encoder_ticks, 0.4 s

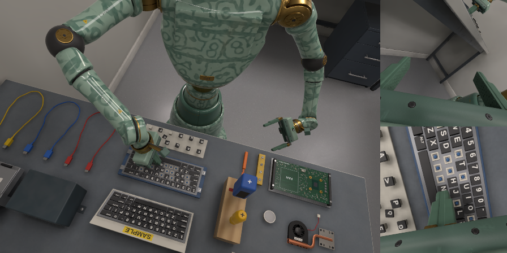R joints 96 37 -118 92 -96 53 -43, 505 -154 884, 6 29 -95, 98 -19 1, 0. L joints -8 42 -19 57 -55 93 -138, 281 330 747, 46 -88 -9, -74 -44 51, 110. Torso joints 355. Base. Camera 786 -64 1658, -49 2 -87, -8 99 7
3140,2465,702,3093,955,2654,1556,0,1954,2531,1827,2691,1424,3110,482,110,355,0,0,2048

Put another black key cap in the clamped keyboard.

3171,2462,693,3249,838,2636,1781,25,1954,2532,1828,2692,1424,3110,483,110,355,0,0,2048
